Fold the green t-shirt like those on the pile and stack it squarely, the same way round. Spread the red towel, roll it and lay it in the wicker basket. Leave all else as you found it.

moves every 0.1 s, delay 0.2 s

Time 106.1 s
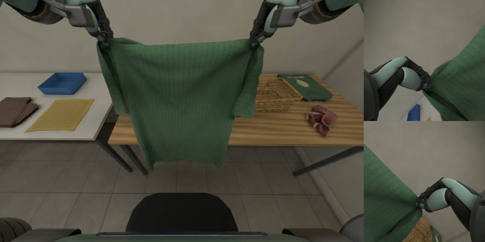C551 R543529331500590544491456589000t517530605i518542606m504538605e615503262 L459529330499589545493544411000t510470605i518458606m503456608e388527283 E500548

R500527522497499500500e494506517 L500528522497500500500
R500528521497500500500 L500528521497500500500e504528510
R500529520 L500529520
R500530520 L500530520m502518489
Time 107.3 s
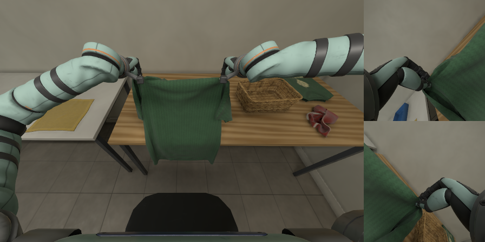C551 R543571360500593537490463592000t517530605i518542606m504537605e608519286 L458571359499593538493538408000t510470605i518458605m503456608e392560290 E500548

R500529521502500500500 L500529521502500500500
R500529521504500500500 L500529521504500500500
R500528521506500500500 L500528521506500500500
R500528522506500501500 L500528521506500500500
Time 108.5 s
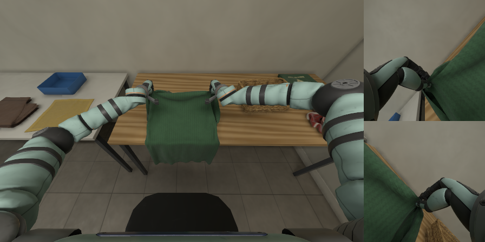C551 R542612392500585552490448585000t517530605i518542606m504537605e593552303 L458611391499585553492553416000t510470605i518458606m503456608e406584292 E500548

R500506506 L500506507502500500500
R500501502 L499502502
R501498500501500500500 L500499499
hold
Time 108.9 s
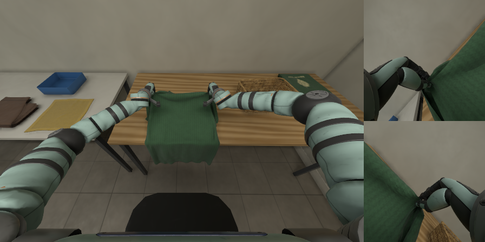C552 R542619398499583556490444582000t517530605i518543606m504537605e588560304 L458618397499582557492557418000t510470605i518457606m503456608e412587293 E500548

hold
hold
hold
R500498499 L500498500
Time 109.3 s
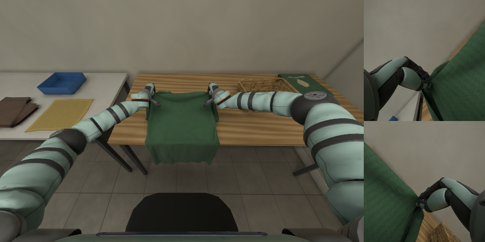C551 R542619399499582557490443582000t517530605i518543606m504537605e588561304 L458619398499582557492557418000t510470605i518457606m503456608e412587294 E500548

R500498500 L499497500
hold
L500498499
hold
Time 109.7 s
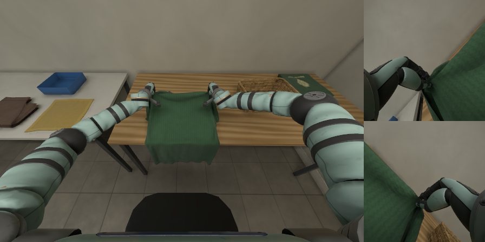C551 R542619399499582557490443582000t517530605i518543606m504537605e588561304 L458618398499582557492557418000t510470605i518457606m503456608e412587294 E500548

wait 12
B504500500
B513500500
B525499500
B536499499
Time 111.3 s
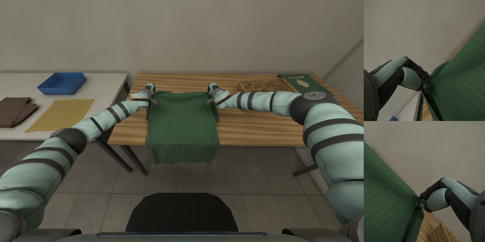C551 R542618400499582557490443582000t517530605i518543606m504537605e588561305 L458618399499582558492558419000t510470605i518457606m503456608e413587294 E500548

R500502505 B545499499
B550499500
B554498500
B554498499
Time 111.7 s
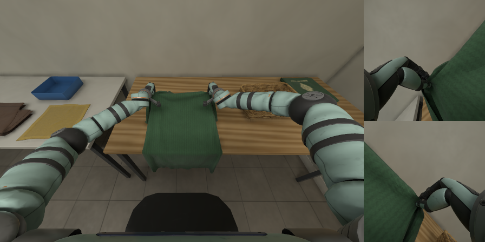C551 R542619400499582557490443582000t517530605i518543606m504537605e587561303 L458619399499582557492557418000t510470605i518457606m503456608e413587292 E500548

B552499499
B547499500
B540499500
B530499499
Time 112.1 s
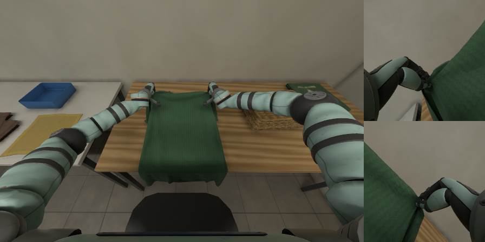C552 R542619399499582557490443582000t517530605i518543606m504537605e587560301 L458619398499582557492557418000t510470605i518457606m503456608e412587290 E500548

B519499499
B508500500
hold
hold
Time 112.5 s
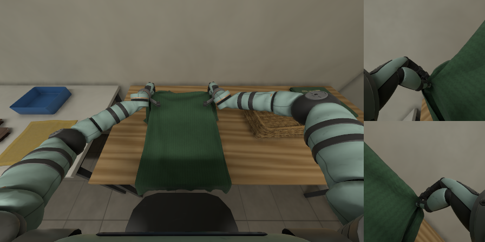C552 R542619398499582557490444582000t517530605i518543606m504537605e588560301 L458619397499582557492557418000t510470605i518457606m503456608e412587291 E500548

hold
hold
hold
hold
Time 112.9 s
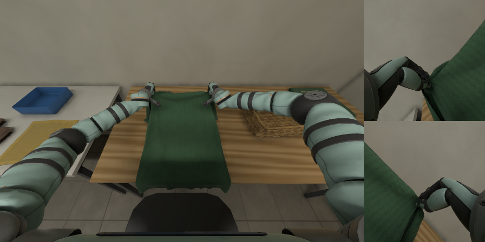C551 R542618399499582557490443582000t517530605i518543606m504537605e588560305 L458618398499582558492557419000t510470605i518457606m503456608e412587295 E500548

hold
hold
hold
hold
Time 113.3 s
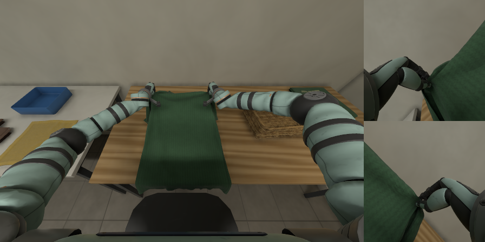C552 R542619399499582557490443582000t517530605i518543606m504537605e588560304 L458618398499582557492557418000t510470605i518457606m503456608e412587293 E500548

hold
hold
hold
R500497498e500502501 L500497498e500502502
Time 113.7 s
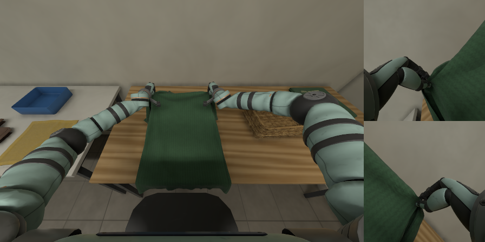C551 R542618399499582557490443582000t517530605i518543606m504537605e588560304 L458618398499582557492557418000t510470605i518457606m503456608e413587294 E500548

Re501502502 Le498504503
Re502503502 L500497499e498505504
Re502503502 Le498505504
Re502503502 Le497506504
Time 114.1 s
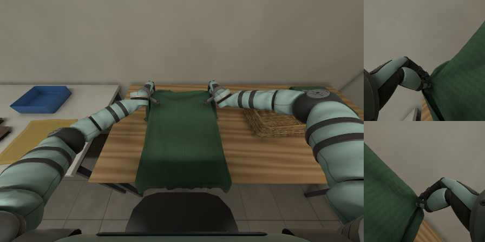C552 R542616398499582557490443582000t517530605i518543606m504537605e588559304 L458616397499582557492557418000t510470605i518457606m503456608e412586293 E500548

R500497499e503504503 Le496508504
Re504505503 Le496509505
Re505505503 Le495509505
Re505505503 L500496499e495510506
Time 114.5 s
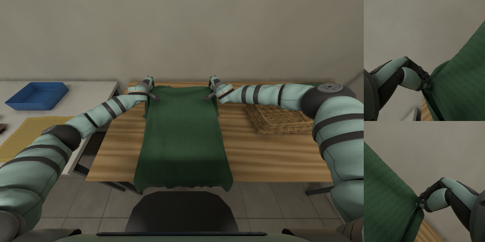C553 R542611396499582557490443582000t517530605i518542606m504537605e590554303 L458611395499582557492557418000t510470605i518457606m503456608e410583292 E500548

R500497498e505506503 Le495511507
Re506507503 Le494512507
Re506507504 Le495513507
R500497499e505508504 Le495513508
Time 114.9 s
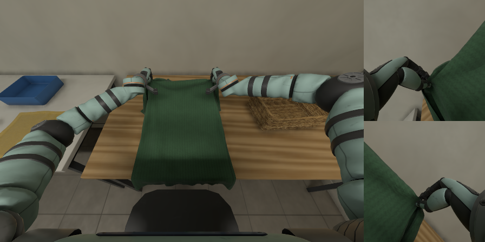C554 R542602392499582557490443582000t517530605i518542606m504537605e593548300 L458602392499582557492557418000t510470605i518457606m503456608e407579291 E500548

Re505508503 Le495513508
Re505508503 Le496514508
Re505509503 Le496514508
Re505510503 Le496514509
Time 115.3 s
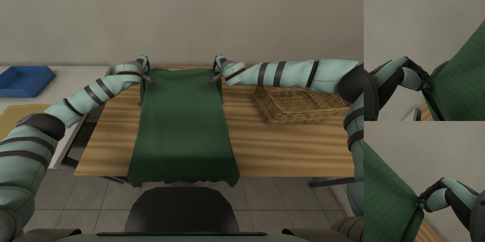C557 R542591387499582557490443582000t517530605i518542606m504537605e596540296 L458591386499582557492557418000t510470605i518457606m503456608e404575289 E500548

Re505510503 L500497498e496514509
Re504510503 Le497514510
Re504511503 Le497514510
Re504512503 Le498515510
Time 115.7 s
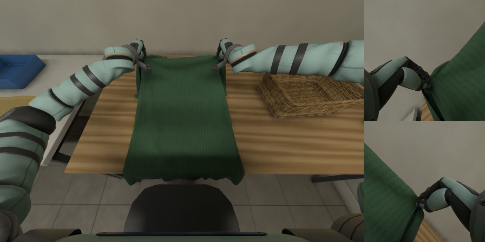C559 R543580381499582557490443582000t517530605i518542606m504537605e599533291 L458580380499582557492557418000t510470605i518457606m503456608e402570286 E500548

Re504512503 Le498514511
Re503512504 L500498499e498515511
Re503513504 Le499515512
R500498499e503514504 Le499515512
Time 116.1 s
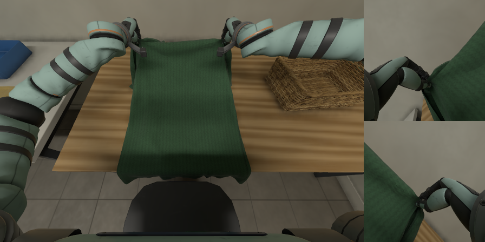C562 R543568375499582557490443582000t517530605i518542606m504537605e602526285 L458568374499582557492557418000t510470605i518457606m503456608e400564284 E500548

Re503515504 L500498499e500515512
Re503515504 Le500515512
Re502514504 Le500514512
R500499499e501513504 L500499499e501512510
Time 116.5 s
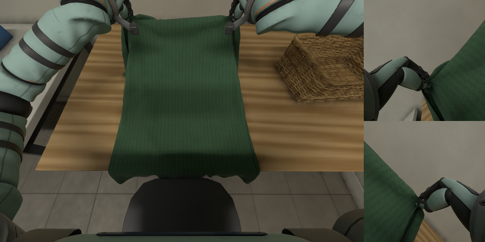C566 R543555368499582557490443582000t517530605i518542606m504537605e604519279 L458555367499582557492557418000t510470605i518457606m503456608e399558282 E500548

R500499499e501511504 Le501510508
Re500510504 L500499498e501508507
Re500510504 Le501509506
R500500500
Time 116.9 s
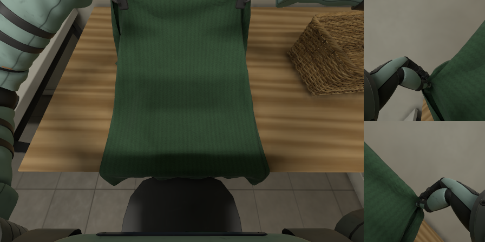C569 R543545362499582557490443582000t517530605i518542606m504537605e606514274 L458545361499582557492557418000t510470605i518457606m503456608e399553280 E500548

Re499506504 Le502505504
L500500499
hold
hold
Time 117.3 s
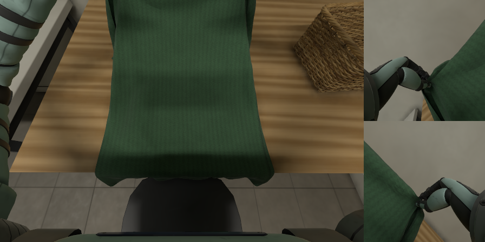C570 R543542360499582557490443582000t517530605i518542606m504537605e607512272 L458541359499582557492557418000t510470605i518457606m503456608e399551280 E500548

hold
hold
R500500499
L500499499
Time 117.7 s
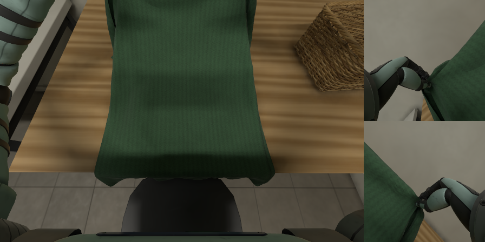C570 R543541360499582557490443582000t517530605i518542606m504537605e607513272 L458541359499582558492557418000t510470605i518457606m503456608e399551280 E500548

hold
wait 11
R500500501 L500500502
R500502505499500500500 L500502505499500500500
R500504511498500500500 L500505510498500500500
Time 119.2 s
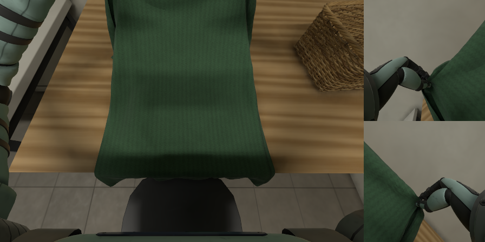C570 R543542360499582557490443582000t517530605i518542606m504537605e607513272 L458541359499582557492557418000t510470605i518457606m503456608e399551280 E500548

R500507516497500500500 L499507516497500500500
R500510520496500500500 L499509520496500500500
R501511523495500500500 L499511522495500500500
R500512523495500500500 L499512523495500500500
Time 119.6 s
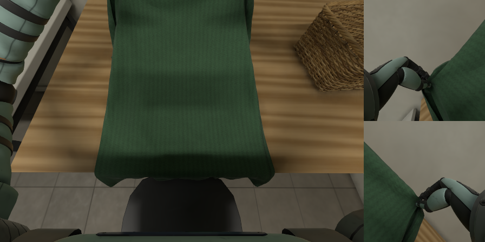C570 R542544365499584554490446583000t517530605i518542606m504537605e604514275 L458544364499584555492555417000t510470605i518458606m503456608e401552282 E500548

R500512522495500500500 L499512522495499499500
R500513522495500500500 L499513522494499500500
R500514521494500500500 L499514521493500500500
R501516521493500500500 L499515520493500500500
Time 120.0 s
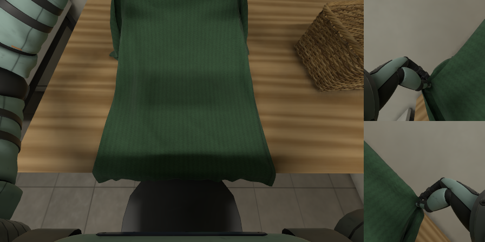C570 R543550375499588547490453588000t517530605i518542606m504537605e598516280 L458550374500588548493547412000t510470605i518458606m503456608e406552285 E500548

R501517520492500499500 L499516520492500500500
R500517518490500499500 L499518519491500500500
R500518516490500500500 L499518516490500500500
R500520510490500500500 L499520509489500500500
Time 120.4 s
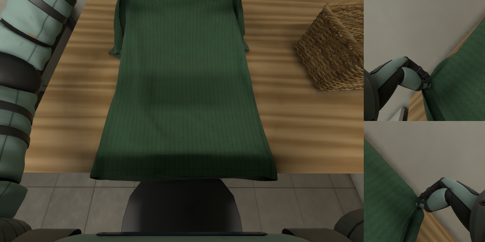C570 R543558385500593537490464593000t517530605i518542606m504537605e589520286 L457558384499593536493536407000t510470605i518458605m503456608e414551289 E500548

R500523504490500500500 L500523503489500500500
R500524500490500500500i496474485 L500524501490500500500
R500525499491501500500 L500525499491500500500
R500523498492501500500 L500523498492499500500
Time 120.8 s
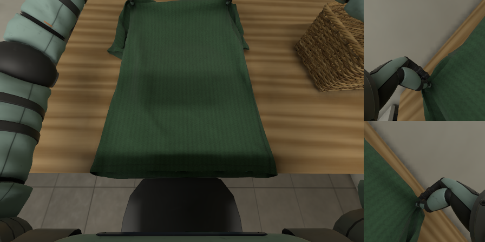C570 R543568390500598521489479597000t516530605i518542605m504537605e580526291 L457568389500598520492520402000t510470605i518458605m503456608e423549292 E500548

R500519497493500500500 L500519498493499500500
R501513497495500499500 L500512497495500500500
R500507497 L500506497
R500502497499500500500 L500502497499500500500
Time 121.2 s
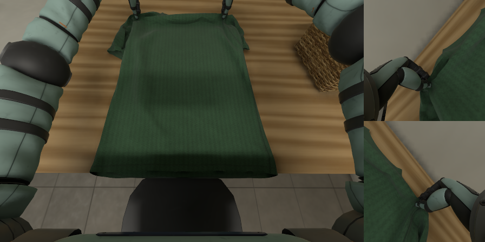C570 R543579390499600508490492599000t516529605i518542605m504537605e573533294 L457579389500600508493508401000t510470605i518458605m503456608e430550293 E500548

R500500497
hold
hold
hold
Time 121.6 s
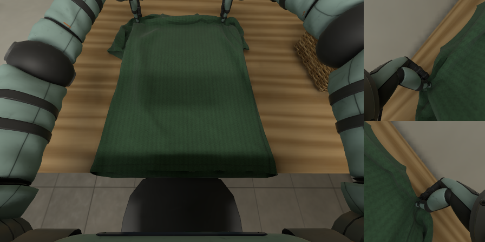C570 R543581390500600505490495599000t516529605i518542605m504537605e571535294 L457581389500600505493505400000t510470605i518458605m503456608e431550294 E500548

hold
L500499496
hold
hold
hold
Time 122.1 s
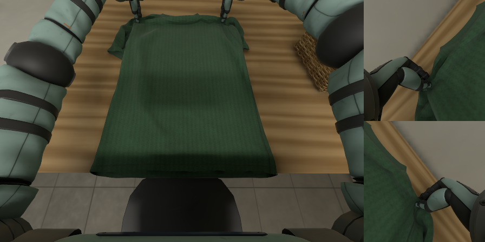C570 R543581390500600505490495599000t516529605i518542605m504536605e571535294 L457582389500600505493505400000t510470605i518458605m503456608e431550294 E500548

L500498497
E500492
E500470
E500445
E500431
E500440
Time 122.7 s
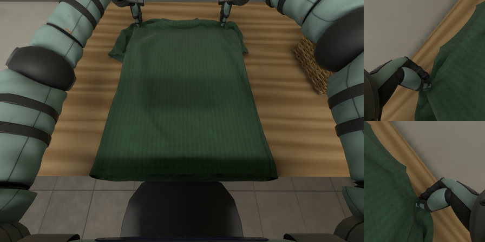C568 R543582389500600505490495599000t516529605i518542605m504536605e571535294 L457582388500600505493505400000t510470605i518458605m503456608e430551293 E500546

hold
hold
hold
hold
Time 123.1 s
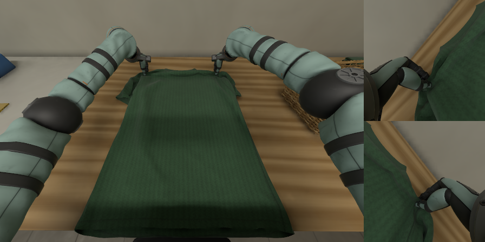C553 R543587386500600505490495599000t516529605i518542605m504536605e571540290 L457587384500600505493505400000t510470605i518458605m503456608e430556289 E500531

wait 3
R500499497
R500501497 L500501497
R500503497 L500503497
R500504497 L500503498
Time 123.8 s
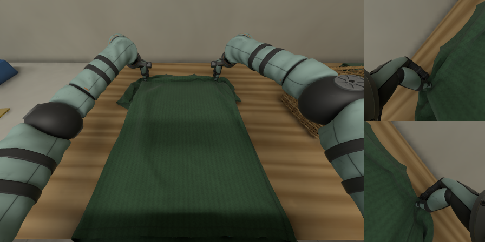C552 R543587386500600505490495599000t516529605i518542605m504536605e571541290 L457588384500600505493505400000t510470605i518458605m503456608e430556289 E500530

R501503497 L500503498
R501503497e496502502 L500503498
R500503497e495503502 L500503498
R500500498i496474484 L500499498
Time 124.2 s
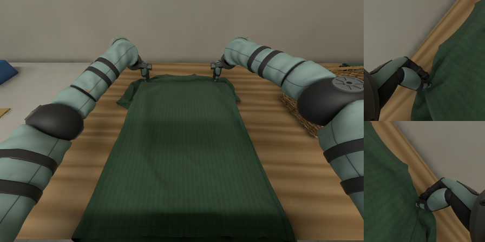C552 R543589385500600505490495599000t516529605i518542605m504536605e571542290 L457589384500600505493505400000t510470605i518458605m503456608e430557289 E500530

hold
hold
hold
hold
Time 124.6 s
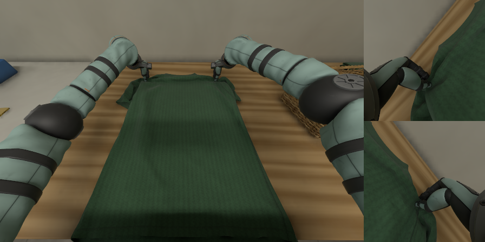C552 R543589385500600505490495599000t516529605i518542605m504536605e571540290 L457589384500600505493505400000t510470605i518458605m503456608e430557289 E500530

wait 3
R500500498t501535482i496475486m501491494 L499500499t507463480i497522488m502517490
R500500499t499520491i498489494m500503498 Lt505478490i499509495m500504495
R500500500t497496499i500511500m499518501 L500500500t503503499i500485501m500488499
R500500500t496481500i501522500m500529501 L500500501t502519500i500475500m501477498
R500499500t497477500i503524499m500526501 L500499501t502523500i499478499m501478498
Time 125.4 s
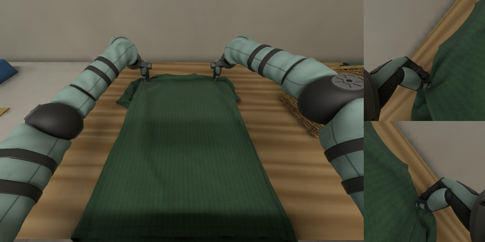C552 R543589386500600505490495599000t516531604i515544606m504539604e571541290 L457589384500600505493505400001t510469605i518457606m502454607e430557289 E500530

R500498499t497478500i502519499m501516500 Lt502523500i499485499
R500499499t498484499i501508500m500507500 L500499499t501518498m500495499
R500499500t499489499i500501500 L500499500t501512498i500498500
R500499499 L500500500
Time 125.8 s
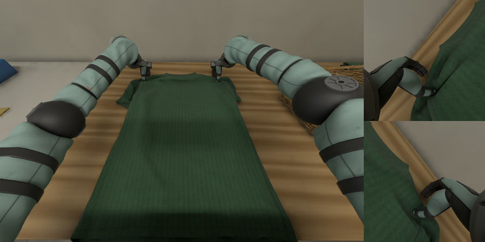C552 R543589387500600505490495599045t513510604i518568605m504567605e568541290 L457589385500600505493505400045t513489604i518433605m503432605e432556289 E500530

R500499499t500497500 L500499500t500503500
R500499499t500500501 Lt500500501
R500499499t500502500 L500499499t499497501
Rt500505500 L500499500t499496501
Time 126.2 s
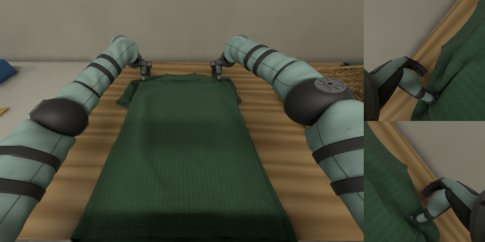C552 R543589388500600505490495599053t512502603i518568605m503568605e565543291 L457589386500600505493505400054t514498603i518432605m503431605e435554290 E500530

R500499498t500506500 Lt499495500
R500499499t500506501 L500499499t499494500
R500501497t500505501 L500499500t500494500
Rt500505500 L500499499t500495500
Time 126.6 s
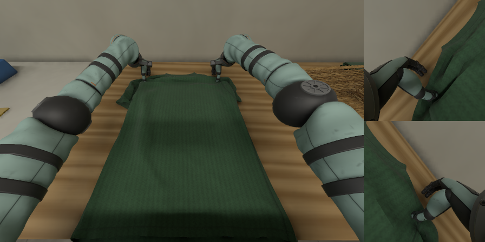C552 R543589389500600505490495599049t512506604i518568605m503568605e560544291 L457589387500600505493505400051t513495604i518432605m503431605e437553290 E500530

Rt500505500 Lt500495501
Rt500505500
hold
Rt500505500
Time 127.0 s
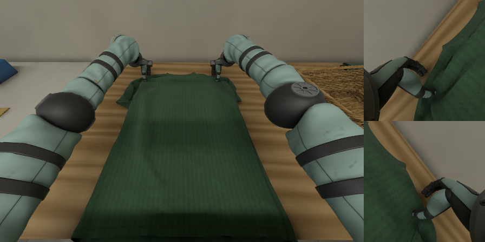C552 R543589390500600505490495599046t513509604i518568605m503568605e556545291 L457589389500600505493505400045t513489604i518432605m503431605e440551291 E500530

R500499496e489504499 L500499497
R500495496e492501499 L500495497
R500489496e507496500 L500488495
R500478494t500500501e519489501 L500478493t499500500
R501472491501498500500t500498500e522486500 L499472492500502500500t500501500
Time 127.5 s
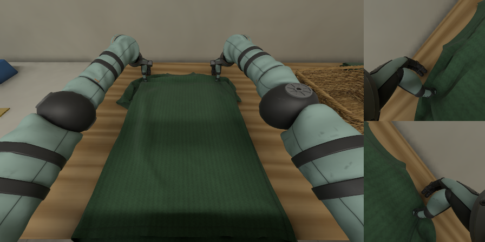C552 R543589390500600504490496599043t513513604i518568605m503568605e554545291 L457588389500600505493505400044t513488605i518432605m503431605e441550290 E500530

R502475489501494500500t500497500 L499476490500507500500
R504483487500490500500 L497483488500511500500
R507489485499487500500 L493489485499513500500
R511490482499486500500 L489490482498513500500
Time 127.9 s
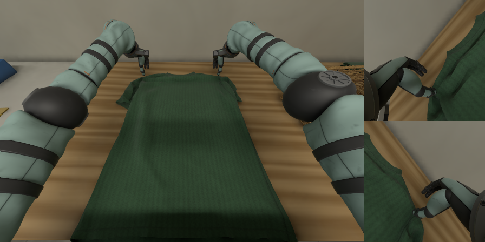C552 R543579388500600506486495599043t513512605i518568605m503568605e563539290 L457579387500600505488505401044t513488605i518432605m503431605e437547290 E500530

R514490478499486500500 L485490478499514500500
R517488474499486500500 L483489474499514500500
R519488471498486500500 L480489471498514500500
R522489470498486500500 L478490469498514500500
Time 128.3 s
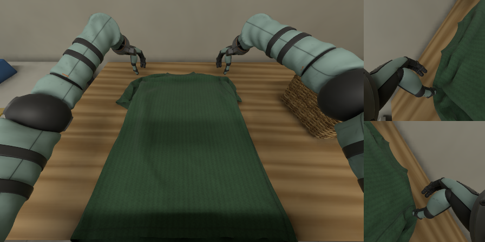C552 R548575382500600504466496594045t513511604i518568605m503568605e579536287 L452574380500600504468504405045t513489605i518432605m503431605e426551288 E500530

R523490469498486500500 L477491468498514500500
R523490470498487500500 L477490469498513500500
R520490473498488500500 L480490472498511500500
R517493477498491500500e515498489 L483492476498509500500
